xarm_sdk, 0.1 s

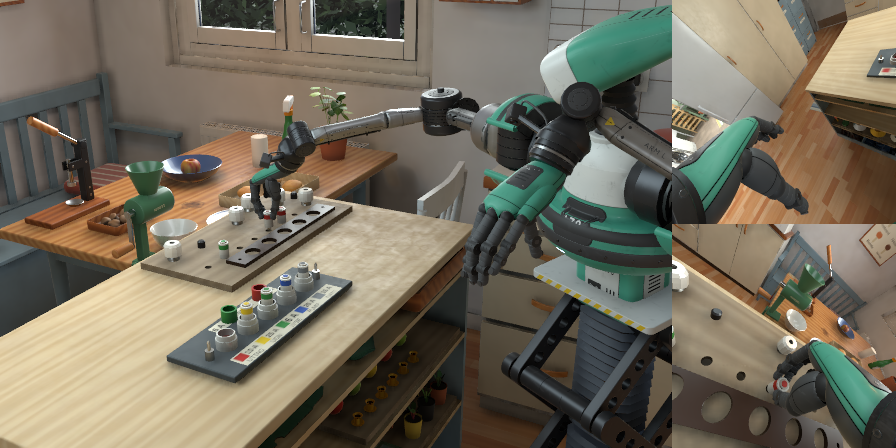R 369 -715 62, -1 0 -100, 38 -93 0, 14, tips 14 30 124, 25 57 126, 6 61 125, -10 40 63, -21 39 57. L 443 170 298, 0 0 -100, -100 0 0, 96, tips 15 12 123, 21 -106 124, 4 -106 125, -13 -107 122, -28 -104 102. Base. Camera 1123 884 747, -47 -80 -38, -86 52 -2
right.set_servo_cartesian([369.1, -714.8, 62.0, -179.8, 0.5, 22.0])
right.set_gripper_position(120)
right.move_thumb(13.7, 30.5, 124.5)
right.move_index(24.9, 56.7, 126.1)
right.move_middle(6.1, 61.5, 124.8)
right.move_ring(-9.8, 39.9, 63.3)
right.move_little(-21.0, 39.1, 56.9)
left.set_servo_cartesian([443.0, 170.3, 297.9, 180.0, 0.0, -90.0])
left.set_gripper_position(850)
left.move_thumb(15.1, 12.0, 123.1)
left.move_index(21.1, -105.7, 124.2)
left.move_middle(4.0, -106.2, 125.3)
left.move_ring(-12.5, -106.9, 121.5)
left.move_little(-28.1, -104.4, 102.2)
base.move(0.0, 0.0, 0.0)

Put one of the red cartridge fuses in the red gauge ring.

right.set_servo_cartesian([379.4, -700.0, 84.6, -179.8, 0.5, 25.0])
right.set_gripper_position(1)
right.move_thumb(16.7, 42.5, 121.5)
right.move_index(23.1, 49.2, 123.4)
right.move_middle(6.0, 56.2, 123.1)
right.move_ring(-9.8, 39.9, 60.3)
right.move_little(-20.0, 39.1, 54.9)
left.set_servo_cartesian([443.2, 170.7, 297.8, 180.0, 0.0, -90.0])
base.move(0.0, -0.1, 0.0)
